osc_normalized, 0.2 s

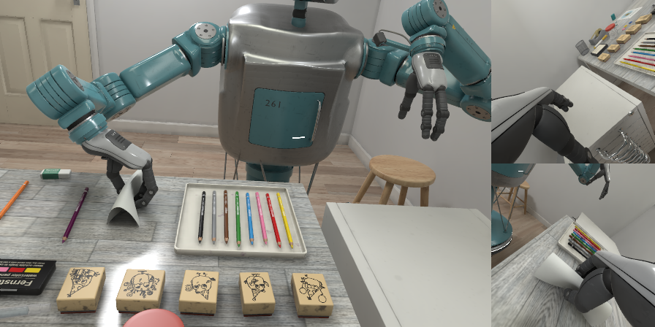R 599 -347 13, 0 2 -100, 15 99 2, 1, tips 16 40 121, 21 53 123, 4 60 123. L 510 200 166, 0 0 -100, -100 0 0, 96, tips 15 12 123, 21 -106 124, 4 -106 125. Camera 1203 -201 380, -90 9 -42, 5 99 9

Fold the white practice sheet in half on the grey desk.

[0.000, 0.000, 0.000, 0.000, 0.000, 0.000, 0.97, -0.008, -0.052, 0.021, 0.003, 0.036, 0.017, 0.000, 0.007, 0.008, 0.000, 0.000, 0.000, 0.000, 0.000, 0.000, -1.00, 0.000, 0.000, 0.000, 0.000, 0.000, 0.000, 0.000, 0.000, 0.000]
